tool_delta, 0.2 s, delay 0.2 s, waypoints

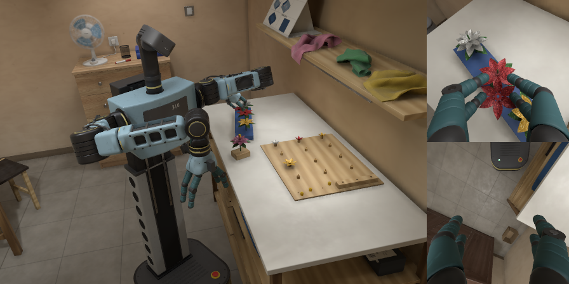R -78 629 845, 0 100 0, 76 0 65, 112, tips 19 -66 131, 19 66 131, -19 66 131, -19 -66 131. L 84 812 1868, 41 80 44, 73 0 -68, 28, tips 19 22 130, 19 -22 131, -19 -28 131, -19 28 131. Base. Camera 956, -4 48 87, 100 8 0

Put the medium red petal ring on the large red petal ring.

R499500500 L519500515499500500499t500500500i500501500m500504499r500495499 B500500500
